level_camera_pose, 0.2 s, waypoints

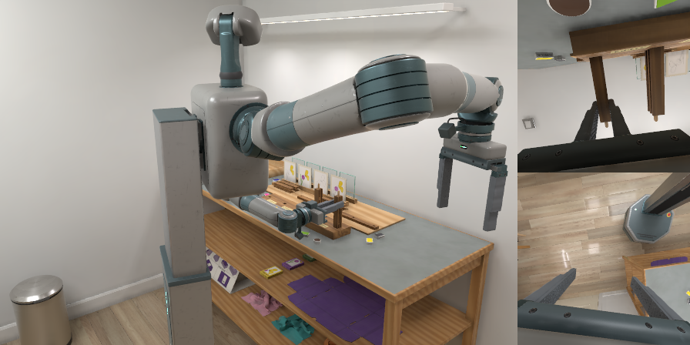R 447 376 884, 0 100 0, -31 0 95, 128. L 303 635 1615, 81 -4 58, -58 0 81, 24. Base. Camera 774, -1 30 96, 100 2 0
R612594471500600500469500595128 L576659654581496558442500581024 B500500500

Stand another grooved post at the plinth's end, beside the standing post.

L576659654581498558442500581013
